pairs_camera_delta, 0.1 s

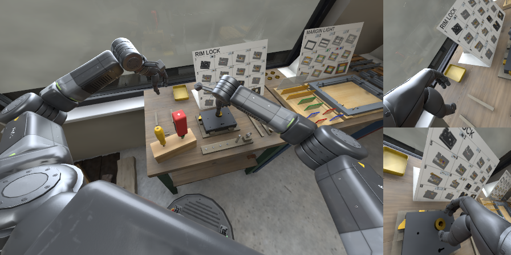R 139 -92 635, 2 59 81, 37 -76 54, 45, tips 14 17 124, 23 77 125, 6 77 125, -10 40 66, -21 39 60. L -144 -188 611, 2 58 81, -35 77 -54, 46, tips 15 -17 124, 23 -77 125, 6 -77 126, -10 -40 66, -22 -39 59. Base. Head 21 51. Camera 558, -2 -58 -81

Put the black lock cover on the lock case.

R: position x=+0 y=+3 z=+6 rotation rx=+0.2 ry=+0.1 rz=-0.1 grip=+1 thumb thumb_x=+0 thumb_y=+0 thumb_z=+0 index index_x=+0 index_y=+0 index_z=+0 middle middle_x=+0 middle_y=+0 middle_z=+0 | L: position x=+0 y=+0 z=+0 grip=+1 thumb thumb_x=+0 thumb_y=+0 thumb_z=+0 index index_x=+0 index_y=+0 index_z=+0 middle middle_x=+0 middle_y=+0 middle_z=+0 ring ring_x=+0 ring_y=+0 ring_z=+0 little little_x=+1 little_y=+0 little_z=-1 | base forward=+0 left=+0 turn_left=+0.0
